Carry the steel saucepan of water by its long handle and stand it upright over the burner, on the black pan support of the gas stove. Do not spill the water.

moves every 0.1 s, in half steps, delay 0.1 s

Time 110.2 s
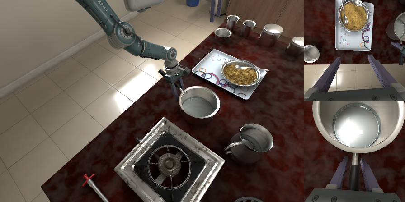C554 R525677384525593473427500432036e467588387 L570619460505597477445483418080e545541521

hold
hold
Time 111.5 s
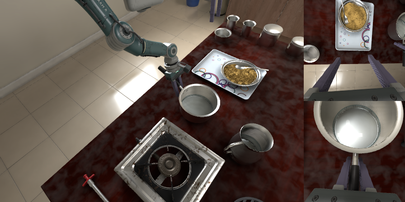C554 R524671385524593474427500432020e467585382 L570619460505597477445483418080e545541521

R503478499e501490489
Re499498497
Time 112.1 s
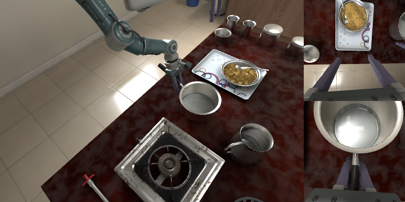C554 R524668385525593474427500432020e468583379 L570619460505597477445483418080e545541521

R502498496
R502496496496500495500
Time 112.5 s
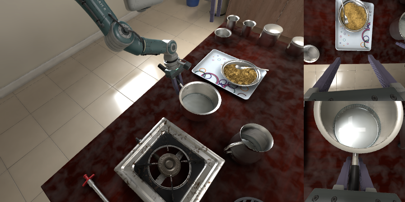C554 R524668385525593473427501432020e467583379 L570619460505597477445483418080e545541521

R503492499
R503486499
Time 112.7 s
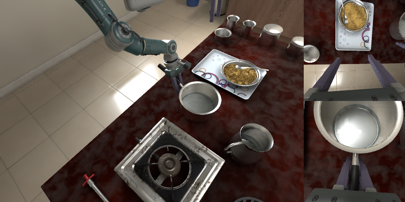C554 R524668385525593473427500432020e467583379 L570619460505597477445483418080e545541521

R502472496
R500454496
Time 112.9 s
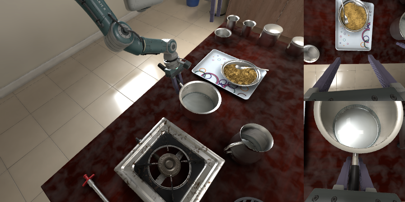C554 R524667385525593473427500432020e467583378 L570619460505597477445483418080e545541521

R499436490495500497500
R492420485496500495500
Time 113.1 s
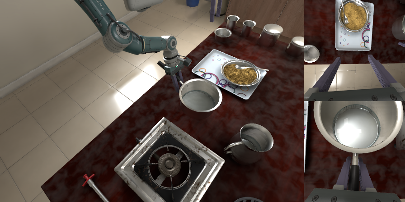C554 R524662384526593473427500432020e466582376 L570619460505597477445483418080e545541521

R486414472e483460443
R477416455496500495500e473456437
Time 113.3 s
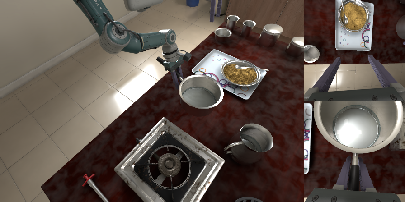C554 R523654383527592472427501432020e465579371 L570619461505597477445483418080e545541521

R470428438
R460442423
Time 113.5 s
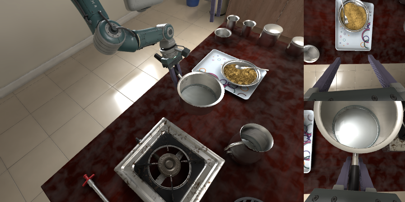C554 R520646379527592472427501432020e463575365 L570619460505597477445483418080e545541521

R456458410496500498500
R452476403
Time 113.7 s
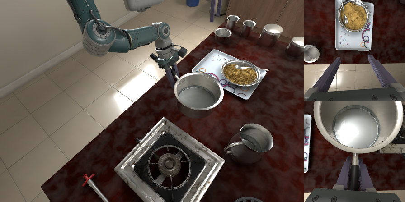C554 R516641371527592472427501432020e457571359 L570619460505597477445483418080e545541521

R450486400495500497500
R450494400
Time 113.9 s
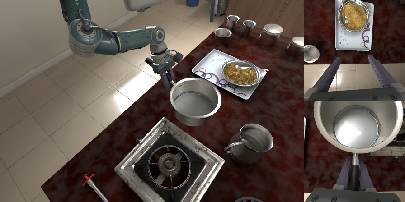C554 R511640361527592473427501431020e450567354 L570619460505597477445483418080e545541521

R450494400
R451496398
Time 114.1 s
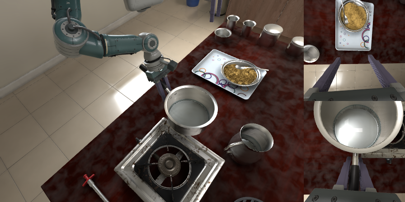C554 R506640352528592473428501431020e442565351 L570619461505597477445483418080e545541521

R450494400
R448496399
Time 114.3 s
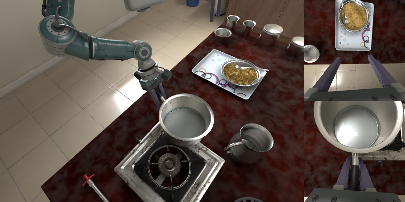C554 R501640342528592472428501431020e436562350 L570619461505597477445483418080e545541521

R449498402e465472493
R451502405e475480496
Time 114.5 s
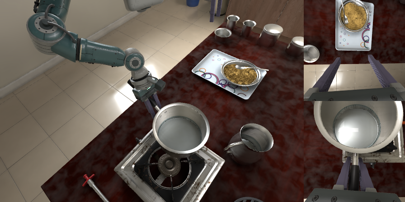C554 R495640332528592473428501431020e431559349 L570619461505597477445483418080e545541521

R460510419e485494499
R467520434e492510502
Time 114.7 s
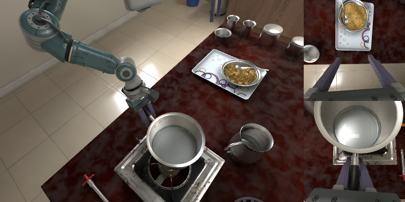C554 R491641323527592472427501431020e428557348 L570619460505597477445483418080e545541521

R478526456
R490524476
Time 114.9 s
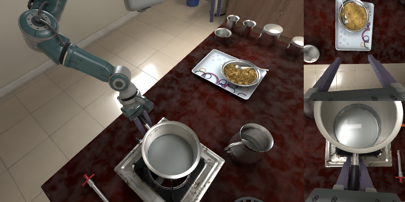C554 R488644318527592472427501431020e427557349 L570619461505597477445483418080e545541521

R497520489
R500516496
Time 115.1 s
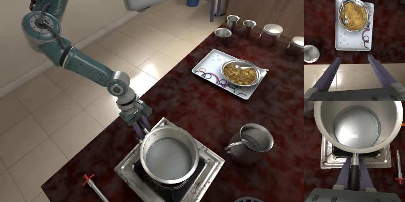C554 R487646316527592472427501432020e428559349 L570619461505597477445483418080e545541521

R502508496
hold
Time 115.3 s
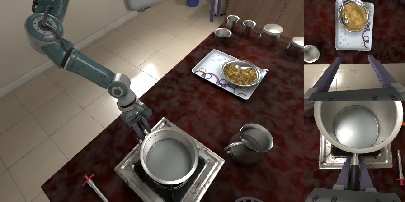C554 R487648316528592471427500432020e429560349 L570619461505597477445483418080e545541521

hold
R501502498504500502516
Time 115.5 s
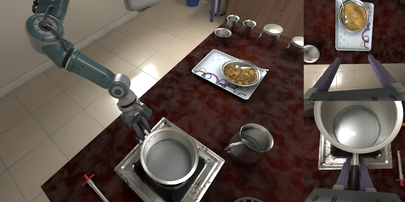C554 R487648316528591470427500432020e429560349 L570619460505597477445483418080e545541521

hold
hold
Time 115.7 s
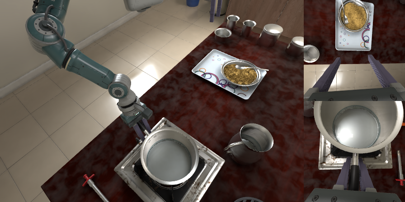C554 R487648316527592472427500432020e429560349 L570619460505597477445483418080e545541521

hold
R499502502
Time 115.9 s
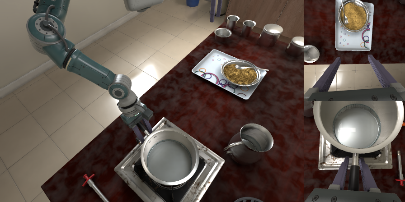C554 R487648315527592472427500432034e430560349 L570619460505597477445483418080e545541521

hold
R499500502500500500540
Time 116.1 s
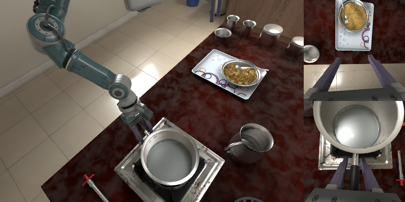C554 R487648315527592472427500432036e430560349 L570619460505597477445483418080e545541521

R499492502500500500540
R496480503498500499536
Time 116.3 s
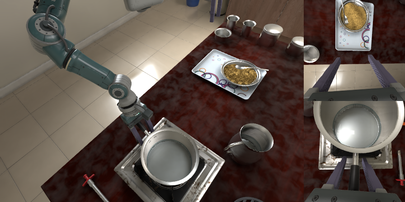C554 R487648316527592472427500432049e430560349 L570619460505597477445483418080e545541521

R494458506
R491438509500500500500
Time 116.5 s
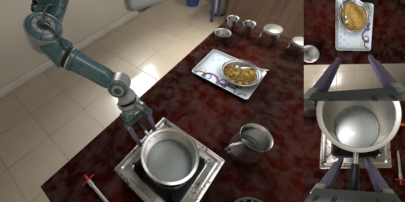C554 R487646316527592471427500432067e428559349 L570619460505597477445483418080e545541521

R489416512
R485404515
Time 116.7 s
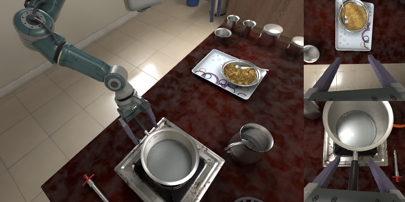C554 R486639317527592471427500431080e425556349 L570619460505597477445483418080e545541521

R484398516
R484398516
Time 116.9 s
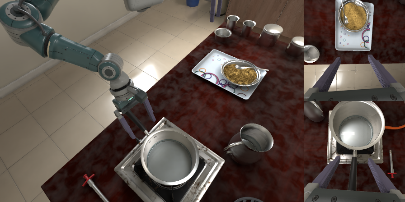C554 R484629319527592471427500431080e420552349 L570619460505597477445483418080e545541521

R487408516
R488424514
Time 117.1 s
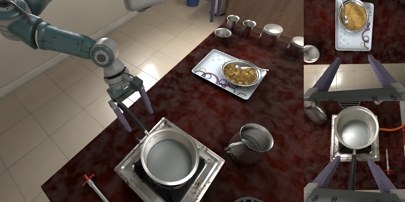C554 R483619320527592471427500431080e416548349 L570619460505597477445483418080e545541521

R493446510
R494466506
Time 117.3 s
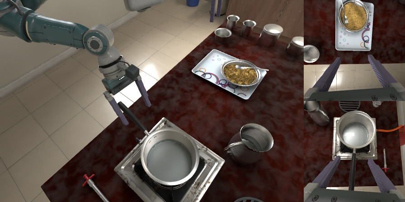C554 R481612321527592471427500431080e412546350 L570619460505597477445483418080e545541521

R498484504
hold
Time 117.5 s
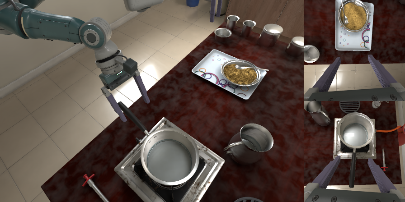C554 R481609322527592471427500431080e411544351 L570619460505597477445483418080e545541521

hold
hold
